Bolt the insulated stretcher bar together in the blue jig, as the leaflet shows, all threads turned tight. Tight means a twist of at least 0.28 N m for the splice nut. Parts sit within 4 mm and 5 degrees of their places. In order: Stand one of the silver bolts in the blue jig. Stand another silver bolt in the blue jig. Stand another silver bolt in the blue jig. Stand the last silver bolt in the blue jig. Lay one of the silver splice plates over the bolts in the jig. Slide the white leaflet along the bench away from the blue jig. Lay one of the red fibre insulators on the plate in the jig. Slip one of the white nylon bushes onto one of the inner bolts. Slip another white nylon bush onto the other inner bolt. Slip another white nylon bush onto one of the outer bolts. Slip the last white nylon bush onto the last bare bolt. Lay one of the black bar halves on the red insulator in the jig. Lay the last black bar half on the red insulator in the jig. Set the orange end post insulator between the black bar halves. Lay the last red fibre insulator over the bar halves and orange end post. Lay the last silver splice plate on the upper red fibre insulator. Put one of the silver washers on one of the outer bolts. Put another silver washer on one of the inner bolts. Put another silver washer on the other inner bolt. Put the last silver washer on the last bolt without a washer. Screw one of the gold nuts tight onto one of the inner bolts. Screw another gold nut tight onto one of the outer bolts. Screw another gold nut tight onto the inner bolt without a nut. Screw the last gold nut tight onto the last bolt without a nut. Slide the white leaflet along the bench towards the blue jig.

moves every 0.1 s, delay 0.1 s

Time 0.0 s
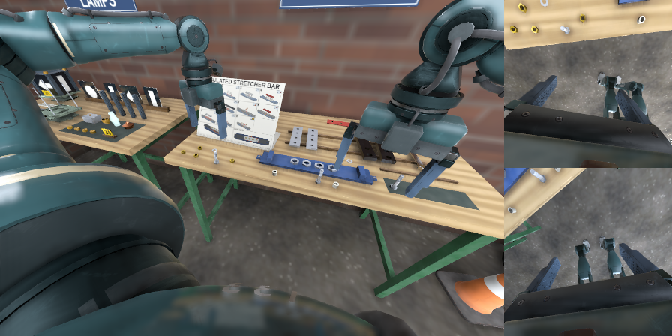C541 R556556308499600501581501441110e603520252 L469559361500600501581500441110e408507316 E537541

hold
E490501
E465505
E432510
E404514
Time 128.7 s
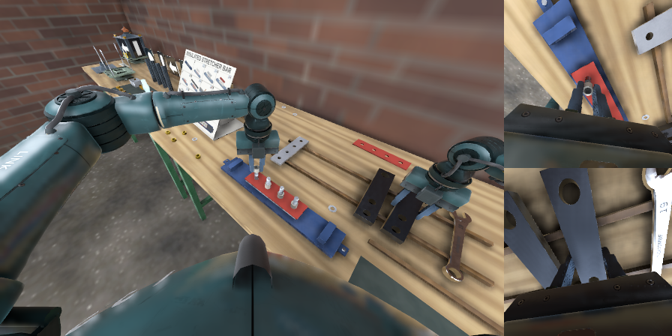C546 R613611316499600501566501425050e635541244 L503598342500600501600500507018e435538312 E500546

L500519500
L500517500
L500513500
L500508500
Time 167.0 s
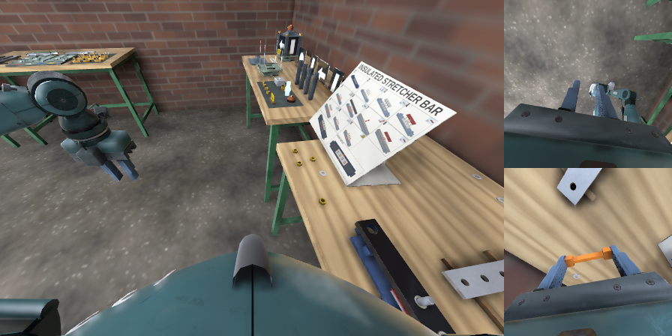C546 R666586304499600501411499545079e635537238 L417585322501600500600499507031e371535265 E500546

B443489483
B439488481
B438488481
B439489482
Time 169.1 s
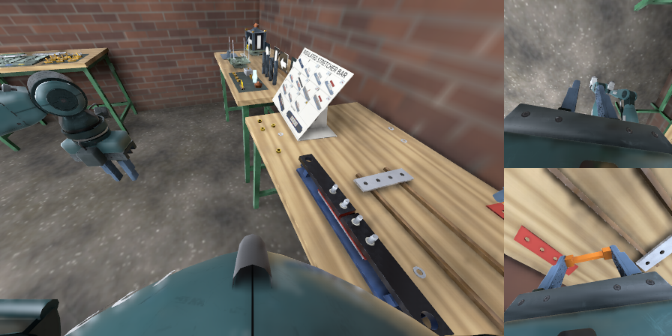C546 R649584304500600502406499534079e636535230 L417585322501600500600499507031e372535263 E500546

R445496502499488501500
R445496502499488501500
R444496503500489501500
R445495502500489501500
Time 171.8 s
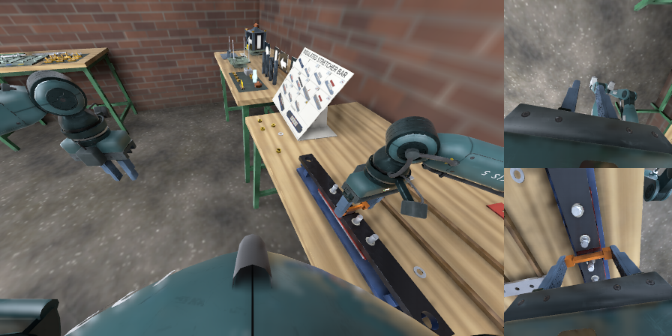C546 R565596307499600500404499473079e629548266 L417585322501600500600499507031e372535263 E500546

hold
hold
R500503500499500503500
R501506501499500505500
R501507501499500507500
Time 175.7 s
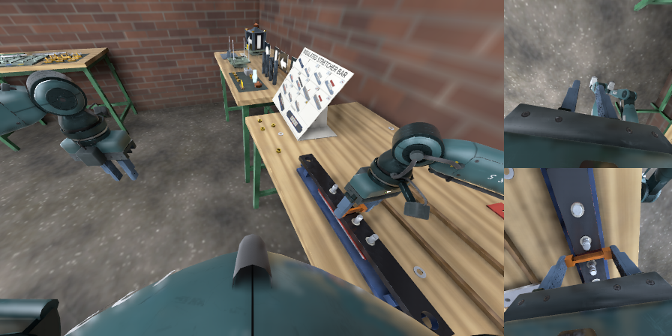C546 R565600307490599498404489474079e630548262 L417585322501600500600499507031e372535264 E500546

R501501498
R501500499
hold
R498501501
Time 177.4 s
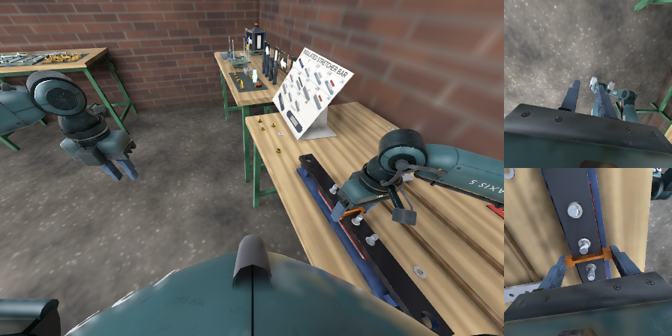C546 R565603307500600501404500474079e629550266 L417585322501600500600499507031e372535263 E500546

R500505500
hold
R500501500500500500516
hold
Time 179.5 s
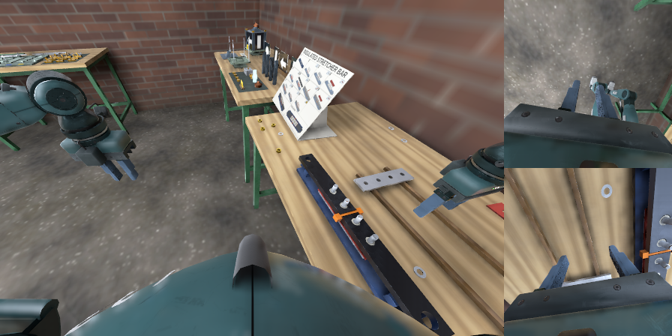C546 R614590303499600501403499477076e635534229 L417585322501600500600499507031e372535263 E500546

R555502495500501499500e499500488
R555502495e499499493
R554502495500501499500
R554502495
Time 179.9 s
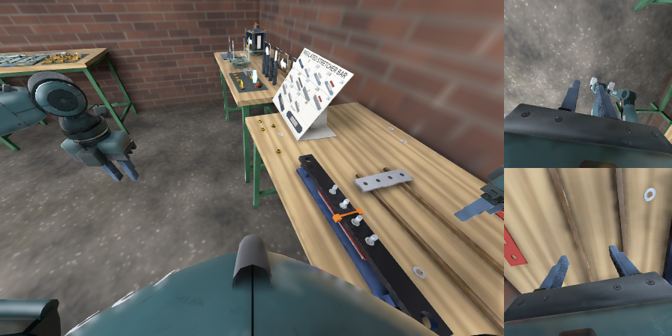C546 R641591301500600501402500478076e635534225 L417585322501600500600499507031e372535263 E500546

R554502496500501500500
R554503496500501500500
R554502496500501499500
R555502496500501499500
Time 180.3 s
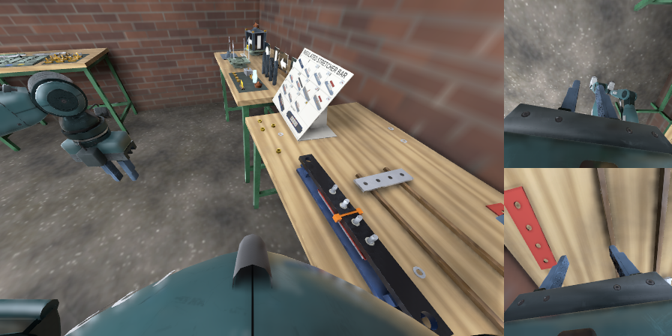C546 R662592299499600501402499480076e635535229 L417585322501600500600499507031e372535263 E500546

R555504496500501499500
R551508497500501499500
R546513497500501499500
R531519498
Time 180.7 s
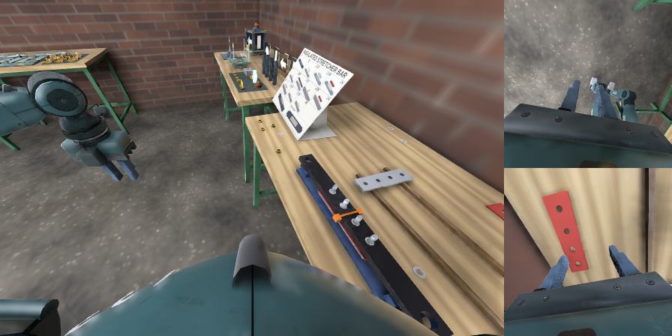C546 R688596297499600501402500482076e636540242 L417585322501600501600499507031e372535263 E500546

R516521500
R506514501
hold
hold
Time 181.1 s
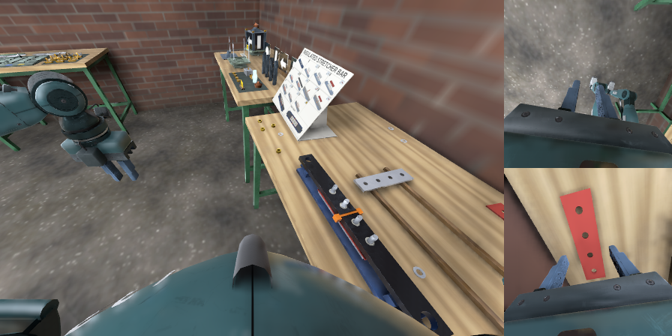C546 R692602297500600501402500482076e635542247 L417585322501600500600499507031e372535263 E500546

R500500500
hold
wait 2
R500508501
R500517501500501501500
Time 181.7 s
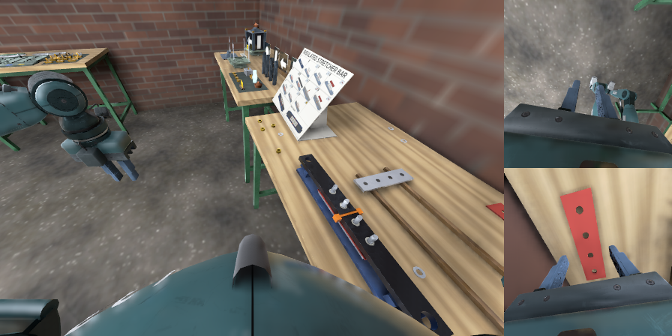C546 R692603297500600501402501482076e635542247 L417585322501600500600499507031e372535264 E500546

R500522500
R500521500
R500518500
R500514500
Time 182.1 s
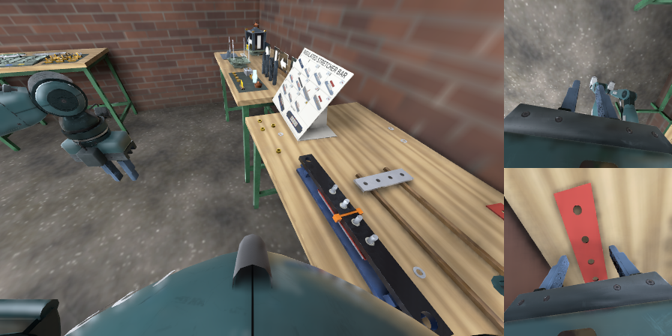C546 R692611297499600501402499482076e634545250 L417585322501600500600499507031e372535263 E500546

R500507499
hold
hold
hold
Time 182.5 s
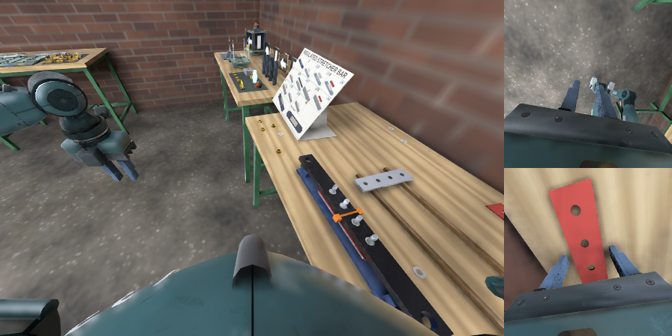C546 R692614297500600501402500482076e634546250 L417585322501600500600499507031e372535263 E500546

hold
R500500500500500500460
R500500500500500500460
R500500500500500500460
R500500500500500500460
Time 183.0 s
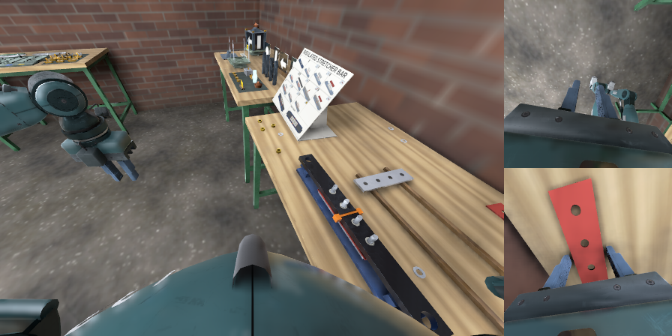C546 R692614297500600501402500482057e634546250 L417585322501600500600499507031e372535263 E500546

R500500500500500500490
R500500500500500500490
R500500500500500500490
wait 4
R500488500
R499476500
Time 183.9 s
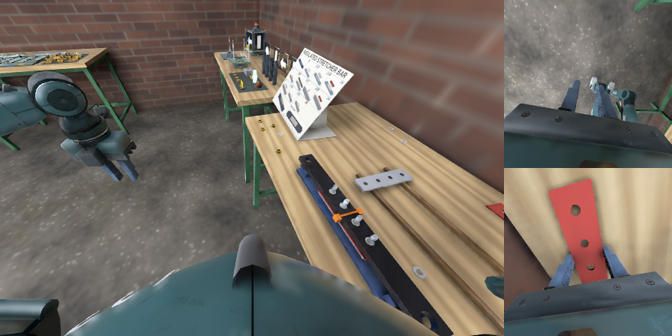C546 R692612297500600501402500482055e634545249 L417585322501600500600499507031e371535263 E500546

R496467501
R490465502
R479468503
R468474504500499501500
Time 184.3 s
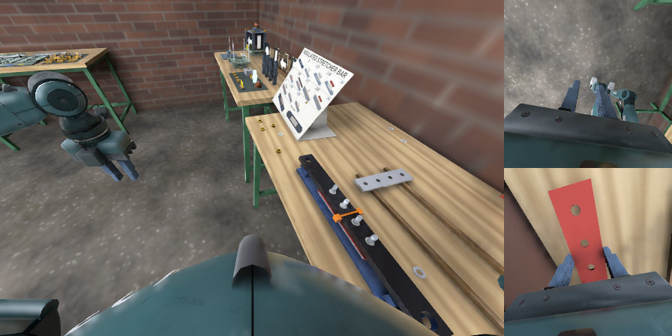C546 R687597298500600501402500482055e636540242 L417585322501600500600499507031e371535263 E500546

R458484505
R451493506500499501500
R448498506500499500500e500494478
R448499507500499501500
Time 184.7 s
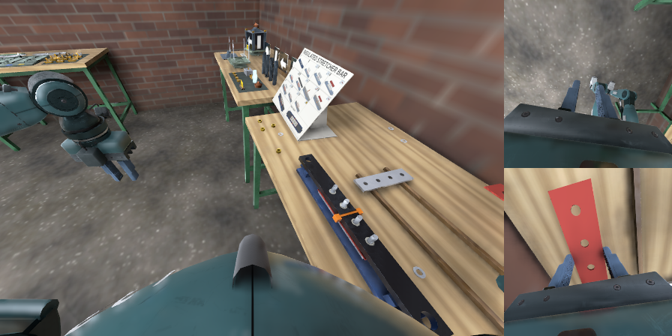C546 R667592300501600501402501481055e636535230 L417585322501600500600499507031e372535263 E500546

R448499507500499501500
R448499507500499501500
R448499507500499501500
R448499507500499501500
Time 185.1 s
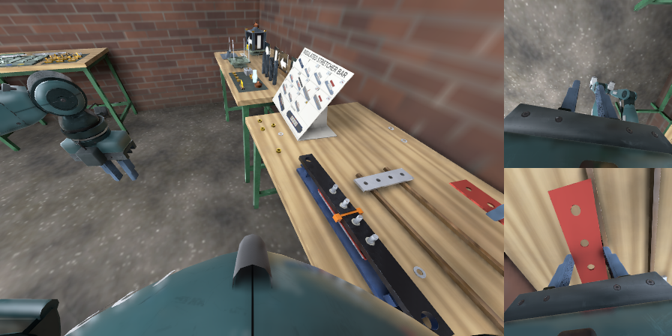C546 R641592303500600501402500479055e635533227 L417585322501600500600499507031e372535264 E500546

R448499507500498501500
R449499507
R448500507
R449499507500499500500
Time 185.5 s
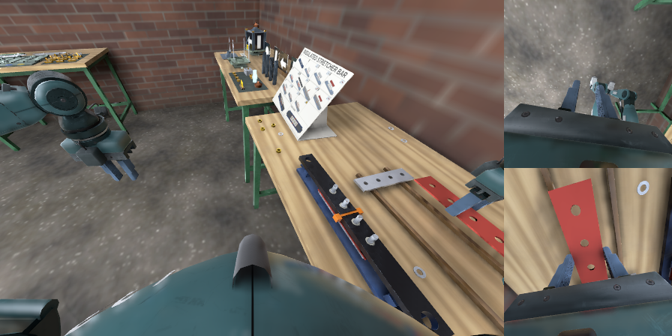C546 R622591305499600501403500478055e636534230 L417585322501600500600499507031e372535264 E500546

R449499506
R449499506500499501500
R449499507500499501500
R450498507500498500500
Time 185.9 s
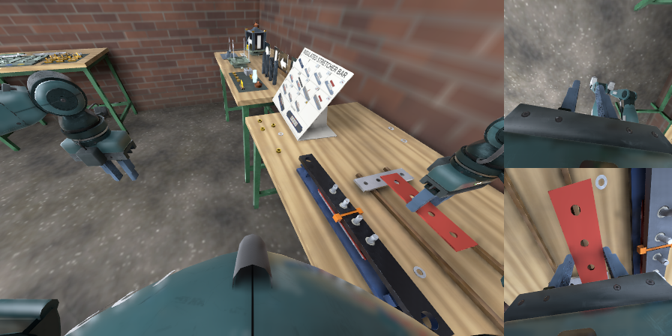C546 R596591308499600501403500476055e636539241 L417585322501600500600499507031e372535264 E500546

R450498507e496511538
R451499506
R461499505500499501500
R473499503
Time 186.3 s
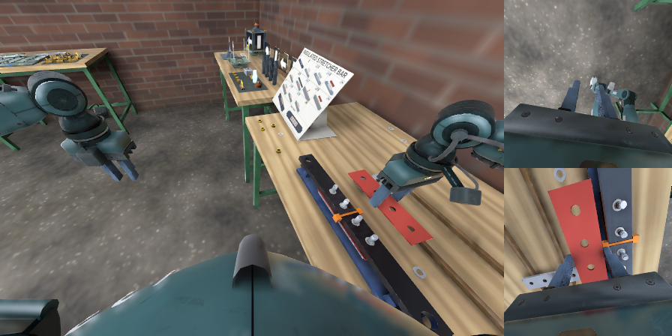C546 R579590310499600501403500474055e633544256 L417585322501600500600499507031e372535263 E500546

R486499502
hold
R500500500
hold
hold
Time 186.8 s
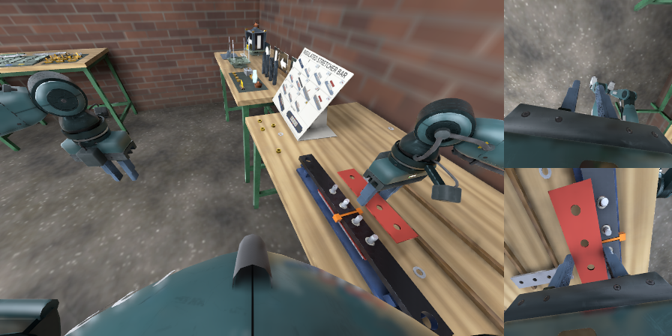C546 R575590310499600501403499474055e632545260 L417585322501600500600499507031e372535263 E500546

R491502497
R482504494
R478505494500500499500
R480504494
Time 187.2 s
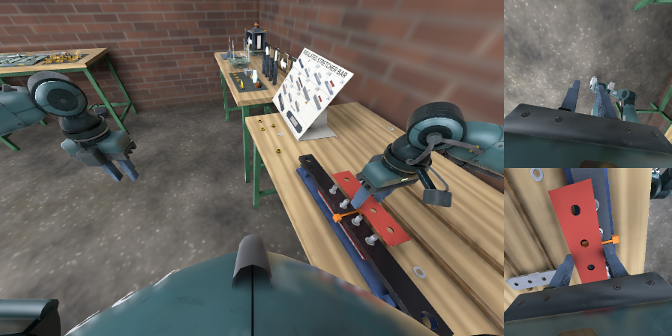C546 R569592308499600501403500474055e630546264 L417585322501600500600499507031e372535263 E500546

R485503495
R491502497
R496503499
R499505500
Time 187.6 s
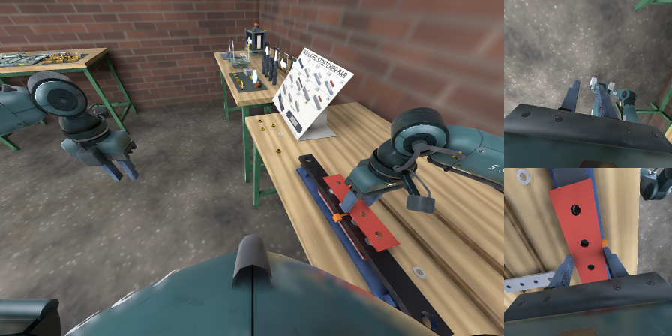C546 R565593307500600501403500474055e629548267 L417585322501600500600499507031e372535263 E500546

R500505500
R500505500
R500505500
R500505500
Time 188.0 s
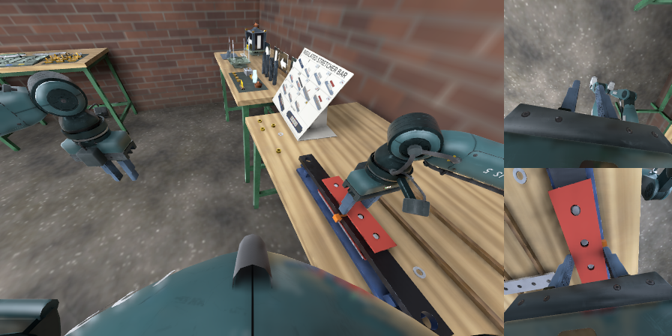C546 R565595307499600501403500474055e629548267 L417585322501600500600499507031e372535263 E500546

hold
hold
hold
R500507500
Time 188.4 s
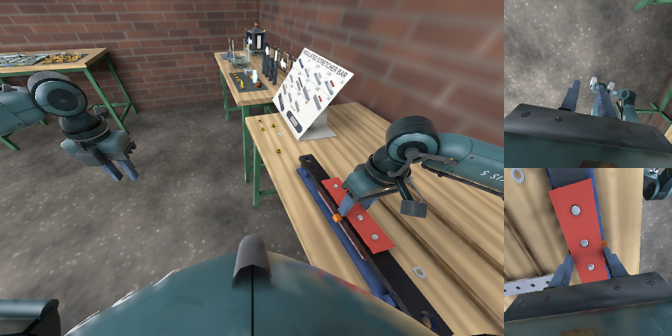C546 R565596307499600501403500474055e629549266 L417585322501600500600499507031e372535263 E500546

R500514500
R500513500
R500508500
R500504500
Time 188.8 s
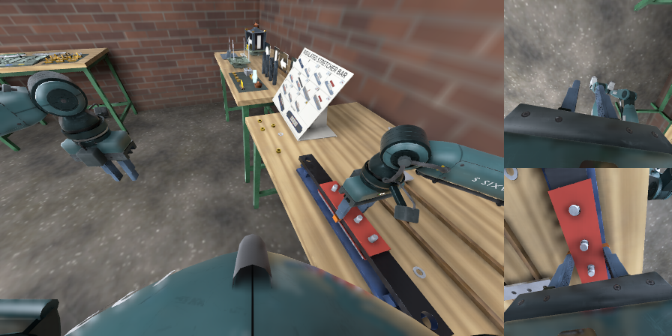C546 R565601307499600501403500474055e628550266 L417585322501600500600499507031e372535263 E500546

R500501500500500500513
hold
hold
hold
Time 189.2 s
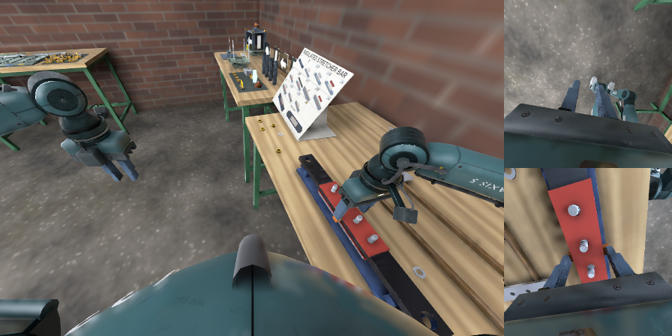C546 R565601307499600501403500474068e629550266 L417585322501600500600499507031e372535263 E500546

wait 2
R501487501500501500500
R503475502500502500500
R508471506500507500503
R514475510500513500500
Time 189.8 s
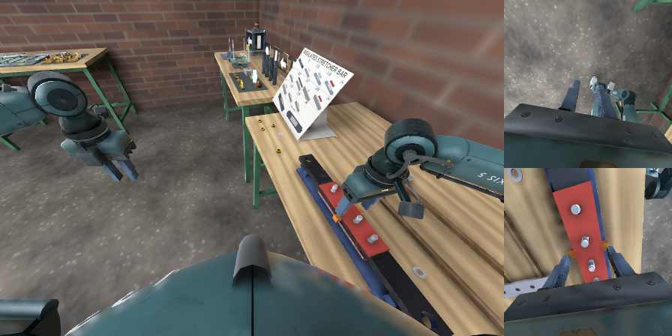C546 R566594308499600501403500476069e629548266 L417585322501600500600499507031e372535263 E500546

R518485513500517500500
R519496514499518500500
R519501515500518500500
R519503515500518500500
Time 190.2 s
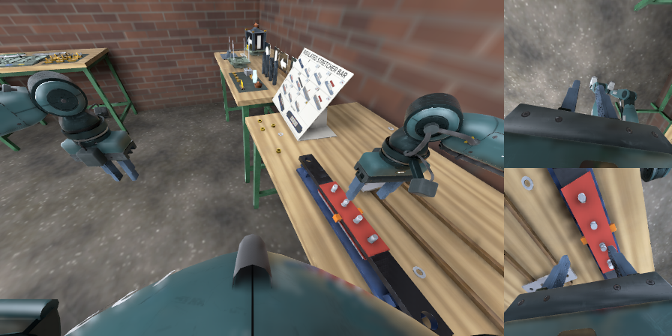C546 R573589313499600500400499501071e630546264 L417585322501600500600499507031e372535263 E500546

R519502515500518500500
R519502514500518500500e501495498
R519502514500518500500
R519502515500518500500
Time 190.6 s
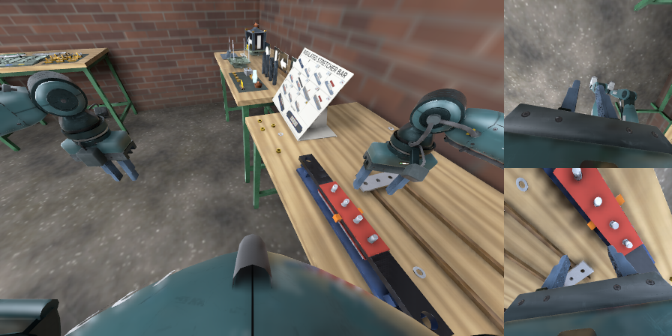C546 R583590321499600500405499532071e631544263 L417585322501600500600499507031e372535263 E500546

R519502515500518499500
R519502515501518499500
R519502514501518500500
R519502514500518500500
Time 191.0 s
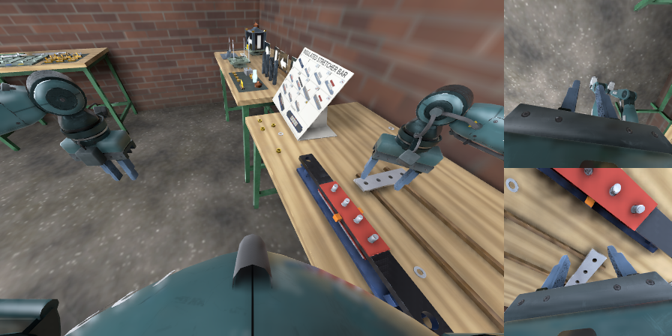C546 R590590327499600501416499554071e631545263 L417585322501600500600499507031e372535263 E500546

R519502514500518500500
R519502515500518500500
R519502515500518500500
R519502515500518499500
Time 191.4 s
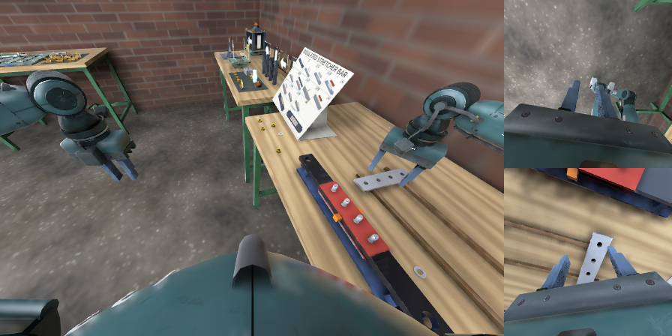C546 R598591333499600501434499575071e630545265 L417585322501600500600499507031e372535263 E500546

R518502514500518499500
R518502514500518500500
R519504514501518500500
R518506514501517500500
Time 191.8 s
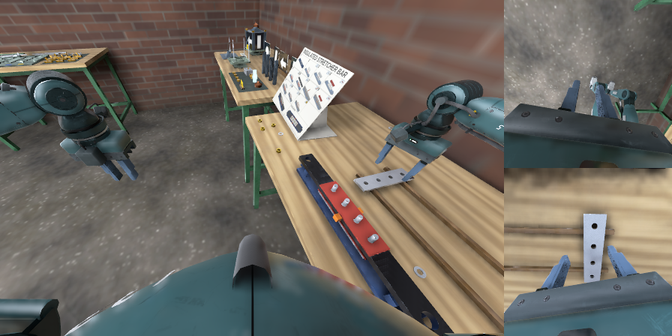C546 R607592339499600501457499590071e628546268 L417585322501600500600499507031e372535263 E500546

R514511511500513500500
R509514508500508499500
R504510503500504499500
hold
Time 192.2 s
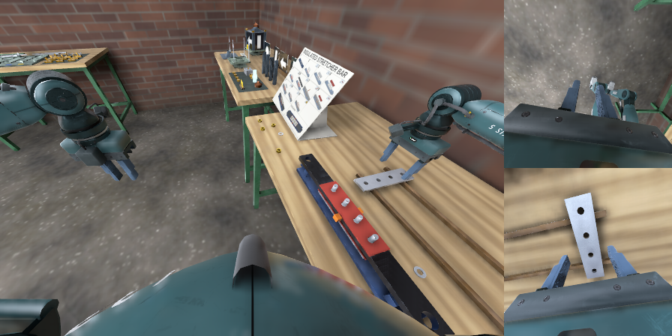C546 R612597344499600501474499596071e627548270 L417585322501600500600499507031e372535263 E500546

R500500500
hold
hold
R500508500
R500516500
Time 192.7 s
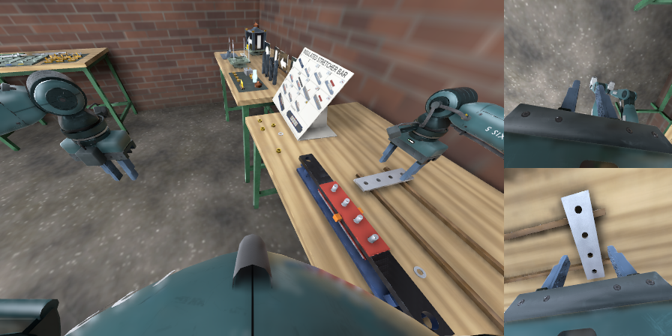C546 R612597344499600501474499597071e627548270 L417585322501600500600499507031e372535263 E500546

R500520499
R500521500
R500519500
R500514500
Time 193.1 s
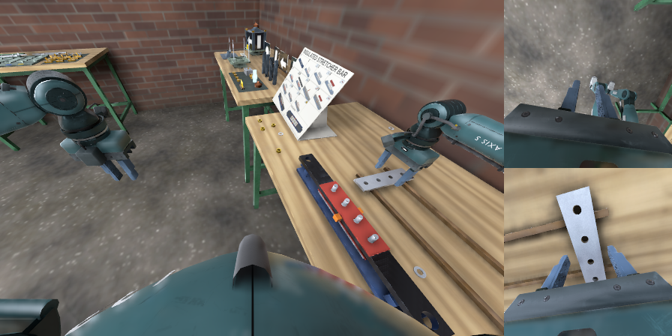C546 R612607344499600501474499596071e627551269 L417585322501600500600499507031e372535263 E500546

R500508499
hold
hold
R501499500501500501460
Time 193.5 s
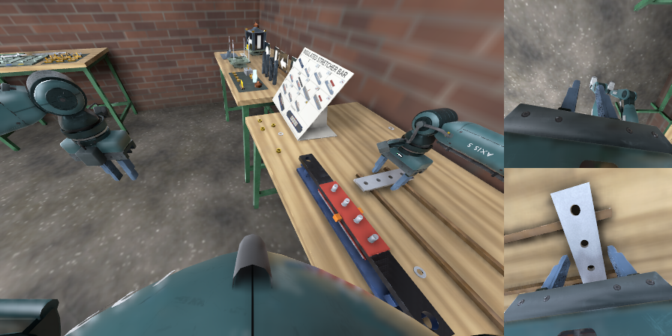C546 R612609344499600501474499596071e627551269 L417585322501600500600499507031e372535263 E500546

R501500500501500501460
R500500500500500500460
R499500500500500500460
R500500500500500500460
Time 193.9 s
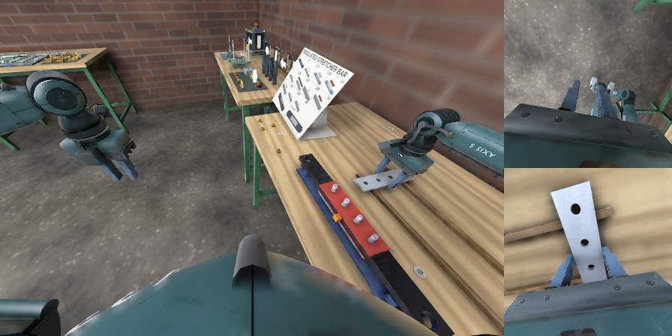C546 R612609344499600502474498596050e627551269 L417585322501600500600499507031e372535263 E500546

R500500500500500500490
R500500500500500500490
R500500500500500500490
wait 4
R499487500499499500500
R497475498500497500500
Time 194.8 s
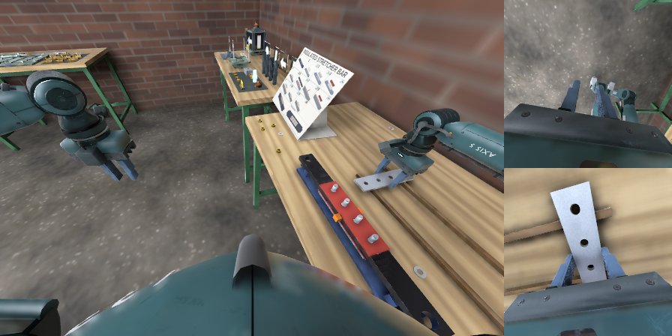C546 R612609343499600501474498596050e627551269 L417585322501600500600499507031e372535263 E500546

R492469495501491500500
R488472489500486500500
R486481487500483500500
R486490487500483500500
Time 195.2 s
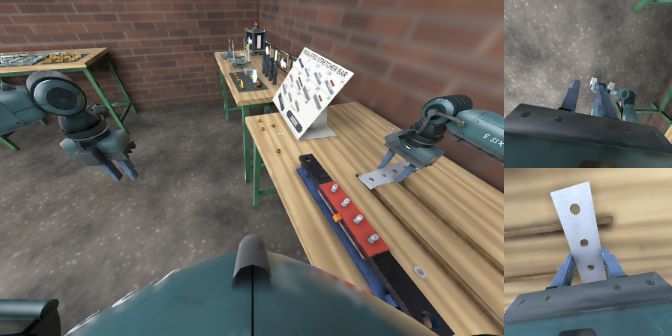C546 R607597339499600501456498590050e629548266 L417585322501600500600499507031e372535263 E500546

R485494487500482500500
R485495487500482500500
R485495487500482500500
R486494487500482500500
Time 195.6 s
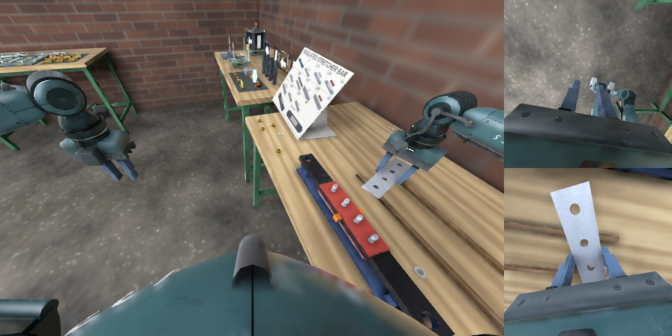C546 R602596334499600501436498577050e630547263 L417585322501600500600499507031e371535263 E500546

R486494487500482500500
R485495487499483500500
R485495487499483500500
R486494487500483500500
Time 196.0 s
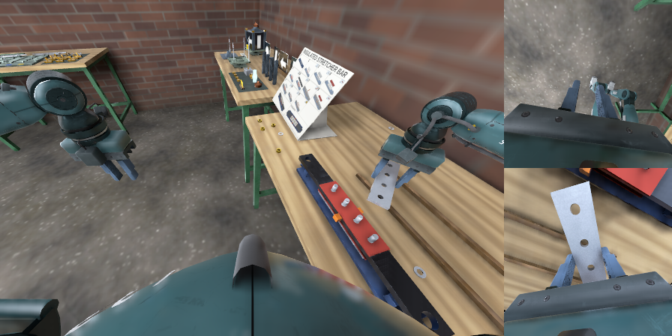C546 R595594328499600501416499554050e631546261 L417585322501600500600499507031e371535263 E500546

R486494487500482500500e502494496
R485495487500482500500
R485495487500482501500
R485495486500482501500
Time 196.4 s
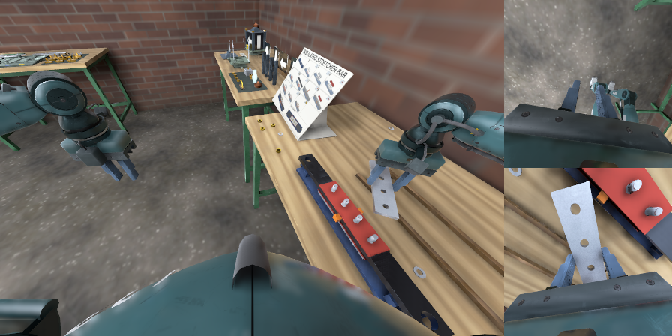C546 R589593323499600501405499532050e631545260 L417585322501600500600499507031e372535263 E500546

R486494487500482500500
R486495487500483500500
R485495487500483500500
R485495487499482500500
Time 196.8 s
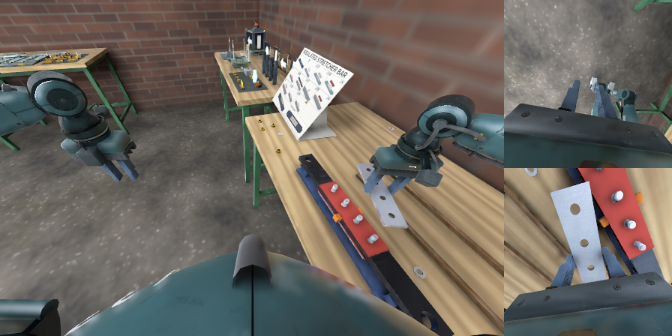C546 R583592317499600501400499505050e632545259 L417585322501600500600499507031e371535263 E500546

R486494487499482500500
R486495488500484500500
R489495490500487500500
R492496493500491500500
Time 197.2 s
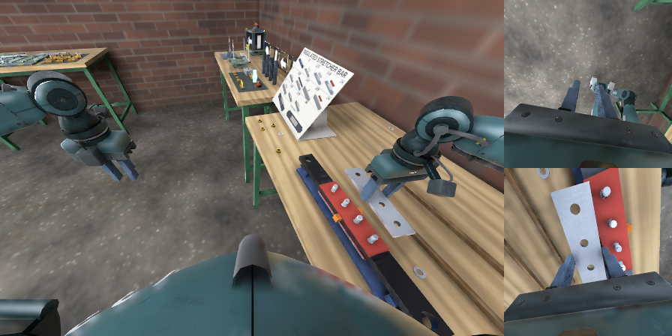C546 R577590312499600500402499479050e631545260 L417585322501600500600499507031e371535263 E500546

R496497496500495500500
hold
hold
hold
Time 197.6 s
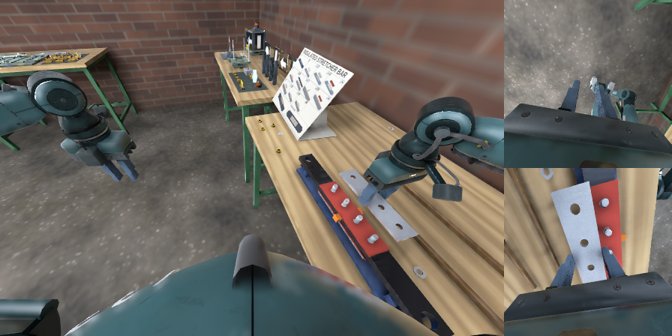C546 R576590310499600500404499473050e631545260 L417585322501600500600499507031e371535263 E500546

hold
R490501498
R481503495
R477503494
R479502494
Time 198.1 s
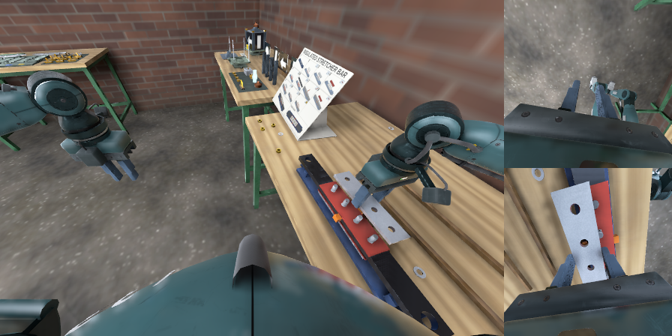C546 R569591308499600500404499473050e630546264 L417585322501600500600499507031e372535263 E500546

R485501496
R491500497
R496501499
R499503500
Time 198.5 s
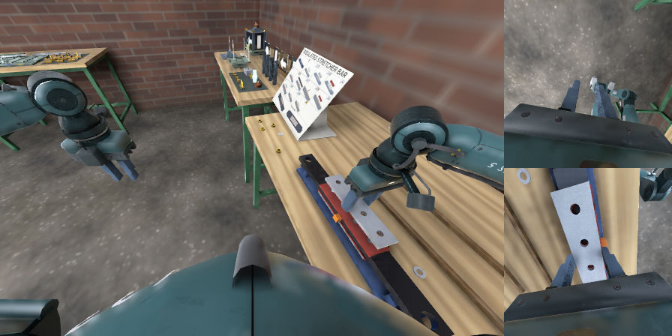C546 R565593307499600500404499473050e628548267 L417585322501600500600499507031e371535263 E500546

R500503500
R500503500
R500503500
R500503499
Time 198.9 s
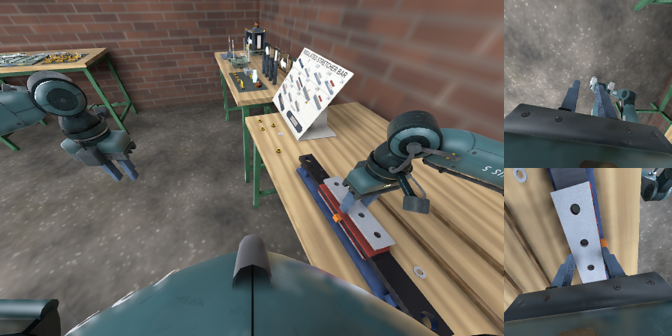C546 R565595307499600500404499473050e628548267 L417585322501600500600499507031e371535263 E500546

R500501499
R500499500501501500500
hold
R500498500500500500500
